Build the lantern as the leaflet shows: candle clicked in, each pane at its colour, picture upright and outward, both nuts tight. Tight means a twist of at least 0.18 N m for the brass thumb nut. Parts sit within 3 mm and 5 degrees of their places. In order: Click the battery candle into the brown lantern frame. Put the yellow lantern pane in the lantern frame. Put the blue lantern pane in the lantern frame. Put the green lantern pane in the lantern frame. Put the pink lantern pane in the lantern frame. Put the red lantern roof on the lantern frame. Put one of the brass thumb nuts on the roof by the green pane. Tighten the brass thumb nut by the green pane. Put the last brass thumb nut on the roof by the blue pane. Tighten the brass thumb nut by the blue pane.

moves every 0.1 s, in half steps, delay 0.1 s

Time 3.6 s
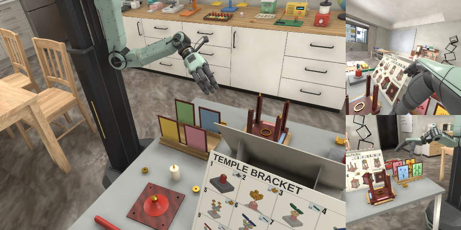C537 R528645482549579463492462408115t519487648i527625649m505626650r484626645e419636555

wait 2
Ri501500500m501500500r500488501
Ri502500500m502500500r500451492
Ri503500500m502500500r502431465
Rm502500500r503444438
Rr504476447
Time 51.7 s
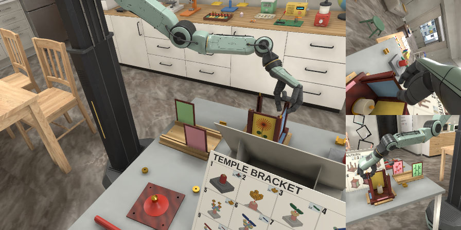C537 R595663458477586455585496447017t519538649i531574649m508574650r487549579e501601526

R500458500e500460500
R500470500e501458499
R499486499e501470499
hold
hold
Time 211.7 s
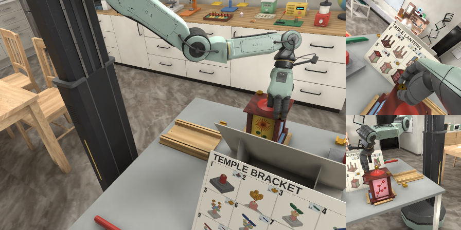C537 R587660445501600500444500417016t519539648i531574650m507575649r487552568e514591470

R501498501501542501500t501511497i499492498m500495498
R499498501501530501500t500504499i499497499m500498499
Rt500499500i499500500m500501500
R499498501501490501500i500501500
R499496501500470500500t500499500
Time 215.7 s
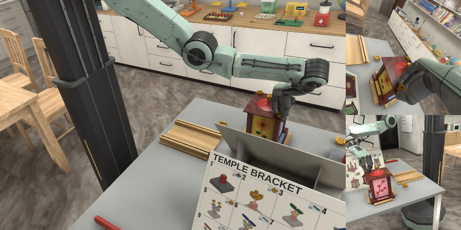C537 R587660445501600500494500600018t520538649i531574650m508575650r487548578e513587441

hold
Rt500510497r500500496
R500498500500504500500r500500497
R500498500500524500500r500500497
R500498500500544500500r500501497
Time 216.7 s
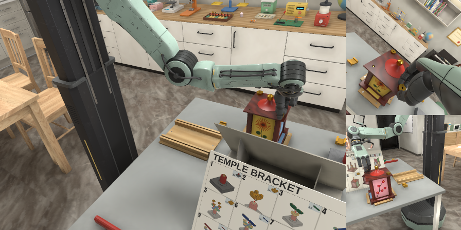C537 R586660445500600500563500577016t518538648i531573650m508574650r487550568e493606446

R497498500499572499500t503515496r500502499
R499498501500572500500
R499498501500568500500
R499498501499564499500
R499498501499562499500
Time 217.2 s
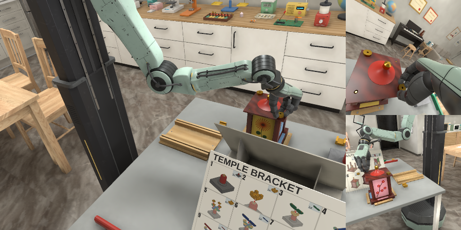C537 R586660445500600501597500523016t519539648i531573650m508575650r487552567e477616455

R499498501499562499500
R499498501497562500500
R499498501497560500500
R499498501497560500500
R499498501499560501500
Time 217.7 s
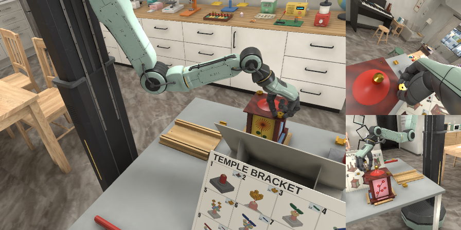C537 R586660445500600500595500470016t519539648i531574650m508575650r487552567e472618461

R500498503500560500500
R500500503499562501500
R500500503499564501500
R500498503499566501500
R500498503499570501500
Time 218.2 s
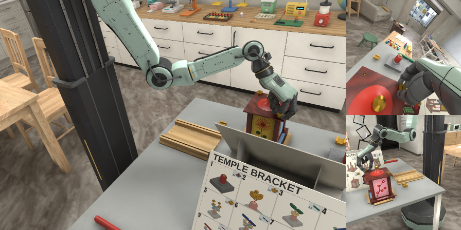C537 R586660446501600501556500417016t519539648i531574650m508575650r487552567e479616466

R501500501497574503500
R501498501499576504500
R500498503500578503500
R500498503500576503500
R500498503500572503500
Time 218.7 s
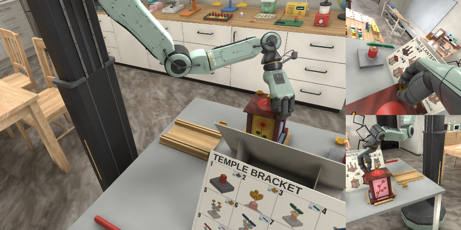C537 R587660446501600500493500400016t519539648i531574650m508575650r487552567e498605470

R500498503500568503500
R501498501500558503500
R501498501502548504500
R499498501502544504500
R500498503501544501500
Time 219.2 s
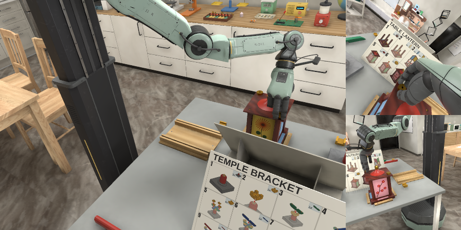C537 R587660445501600500443500418016t519539648i531574650m508575650r487552567e516589470

R499498501501536501500t501508498i499494499m500496499
R499498501501518501500t500501500i500499500m500499500
R499498501501498501500t500499500i500501500m500501500
R499498501501476501500
R499498501500462500500t500499499i500501499m500501499
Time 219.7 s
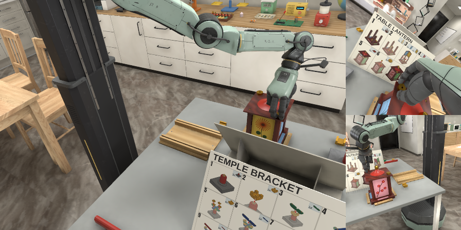C537 R587660446500600500439500420020t519537649i532576651m508576650r487552567e519585469

R499496501500460500500t500499500
R499496501500460500500t500496500i499504500m500505500
R499498501499452499500t500494500i499506500m500506500r500498505
R497500500499440499500r500496508
R497502500499432501500i500502500m500501500r500497508
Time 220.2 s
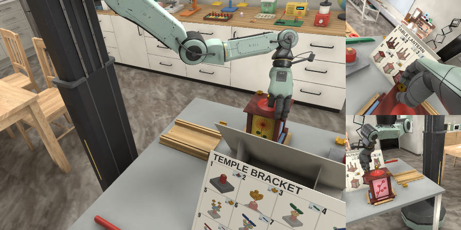C537 R587659446500600500477500403031t519532648i531582650m508583649r487550572e504601471

R497502500500428500500m500499500r500499506
R497500500499424499500i500499500r500500504
R497502497499422499500
R497502497501424499500
R499502499501428499500r500500501
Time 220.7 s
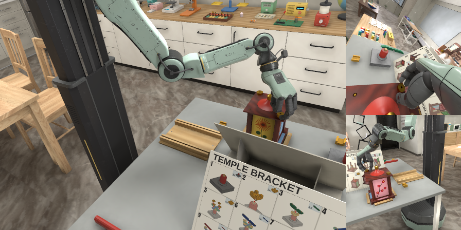C537 R586659446499600500553500415032t519531648i531581650m508582649r487548579e483614468

R499500499500430497500
R499500499501432499500
R500502497501436499500
R501502499501438499500
R501502499501440499500
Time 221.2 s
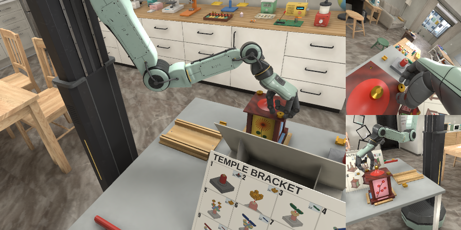C537 R586659446500600499591500458032t519531648i531581650m508582649r487548580e473618463

R500502497501440499500
R500500497503440500500
R500500497503440500500
R501500499503438500500
R501502499501438501500
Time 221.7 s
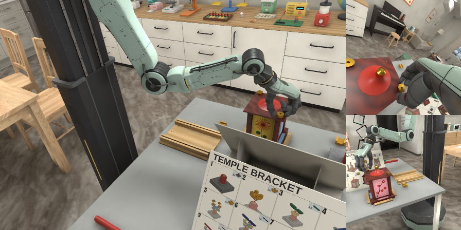C537 R586659445500600499599500515032t519531648i531581650m508582649r487548580e475617457

R501500499501438501500
R501500499501434501500
R501500499503432500500
R500500497501430501500
R501502499501426501500
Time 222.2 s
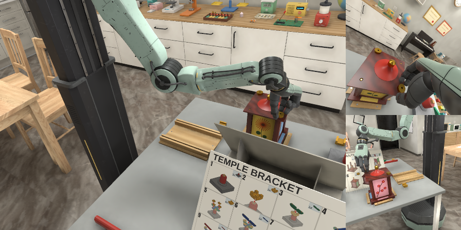C537 R586660445501600499570500571032t519531648i531581650m508582649r487548580e487610449

R503502497503424503500
R501500499503428503500t501502501i500497500m501498501
R503498500501440501500t501504501i500495500m501496501
R500500500500446503500t500504500i500495500m500495500
R500500500499448501500t500506500i500495500m500494500
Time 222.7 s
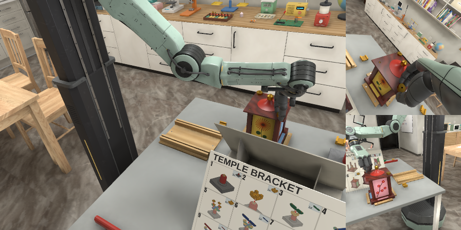C537 R587660445500600500509500600023t519535649i531576650m508577650r487548580e507594442

R500500500500460500500t500505500i500494500m500494500
R500500500501480501500t500505500i500499500m500499500
R500500500499494501500t500504498i499498499m500497498
R500500500499498501500t500509497i499496498m500495497r500500497
Rt500510497i499494498r500500496
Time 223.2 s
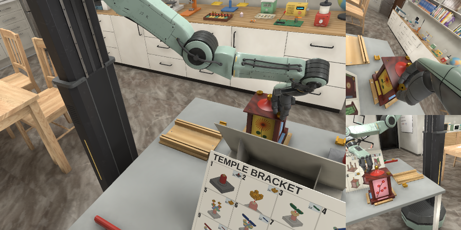C537 R587660445500600500494500600018t520537648i531574650m508575650r487548579e514587441

hold
R499498499r500500497
R499498499500510500500r500500497
R499498499500532500500r500500497
R499498499501550499500r500501497
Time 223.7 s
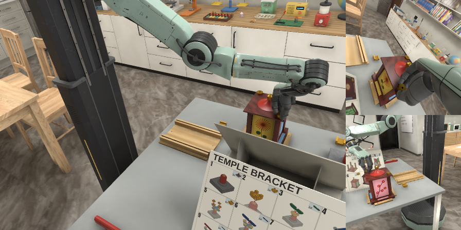C537 R587660445499600500510500599017t519538648i531574650m508575650r487549573e510591442

R497498500501554499500t501510497m499494498r500501497
R497498500499560499500t502512497i499494499m499493498r500501497
R500498500499570499500t502513496i499493498r500501497
R499498501500574500500t502513496m500492497
R499498501501574499500m500493497r500501498
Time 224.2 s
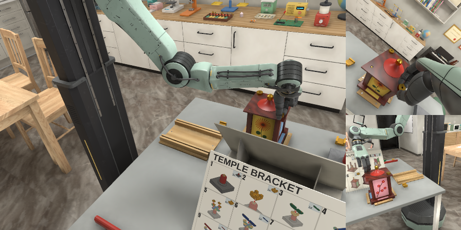C537 R586660445499600500562501578017t519538648i531574650m508574650r487550568e491608447

R499500501500572497500r500502499
R499498501499570499500
R499498501500566500500
R499498501500564500500
R499498501499562499500
